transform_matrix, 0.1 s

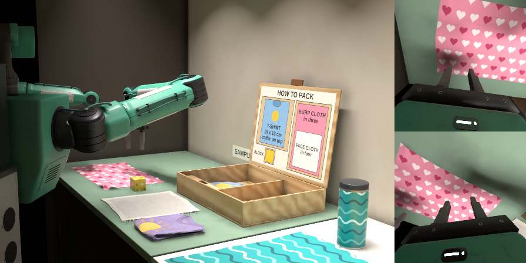R 605 -243 115, -1 0 -100, -22 -98 1, 50. L 640 -47 95, 0 0 -100, -80 -60 0, 40. Base. Camera -1345 -789 493, 98 15 -15, 15 -99 0
right matrix: 0.976 -0.217 -0.011 0.605 -0.217 -0.976 -0.004 -0.243 -0.010 0.006 -1.000 0.115; gripper: 0.050
left matrix: 0.603 -0.798 -0.003 0.640 -0.798 -0.603 -0.002 -0.047 0.000 0.004 -1.000 0.095; gripper: 0.040
base: 0.000 0.000 0.000

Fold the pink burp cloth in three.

right matrix: 0.935 -0.356 -0.002 0.629 -0.356 -0.935 -0.009 -0.232 0.001 0.009 -1.000 0.116
left matrix: 0.603 -0.798 -0.008 0.623 -0.798 -0.603 -0.002 -0.045 -0.003 0.008 -1.000 0.099
